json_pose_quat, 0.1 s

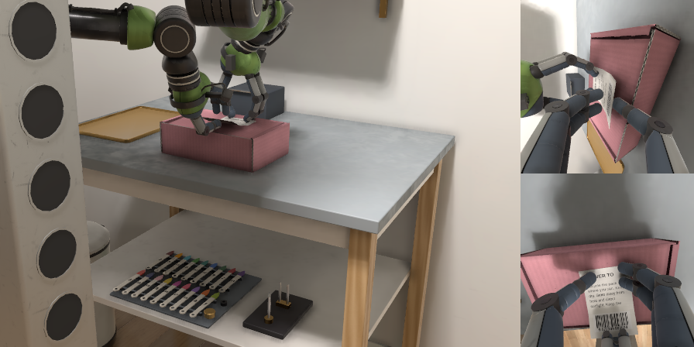R 510 -24 845, 4 0 -100, -4 -100 0, 30, tips 0 -24 144, 12 23 145, -12 23 145. L 414 -25 860, 83 3 -56, -56 -1 -83, 12, tips 0 15 145, 12 -14 147, -12 -14 147. Base. Camera -609 -677 1170, 83 45 -34, 48 -88 2
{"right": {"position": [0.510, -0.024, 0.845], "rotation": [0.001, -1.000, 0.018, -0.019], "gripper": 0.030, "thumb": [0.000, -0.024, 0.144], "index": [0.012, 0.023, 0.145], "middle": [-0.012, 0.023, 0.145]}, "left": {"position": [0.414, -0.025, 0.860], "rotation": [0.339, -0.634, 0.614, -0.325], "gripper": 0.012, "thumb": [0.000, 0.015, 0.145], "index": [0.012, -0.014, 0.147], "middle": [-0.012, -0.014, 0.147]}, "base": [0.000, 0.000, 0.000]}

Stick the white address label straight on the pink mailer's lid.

{"right": {"position": [0.508, -0.026, 0.837], "rotation": [-0.001, -1.000, 0.018, -0.016], "gripper": 0.034, "thumb": [0.000, -0.026, 0.145], "index": [0.012, 0.026, 0.146], "middle": [-0.012, 0.024, 0.146]}, "left": {"position": [0.416, -0.024, 0.859], "gripper": 0.004, "thumb": [0.000, 0.012, 0.145], "index": [0.012, -0.010, 0.147], "middle": [-0.012, -0.010, 0.147]}}
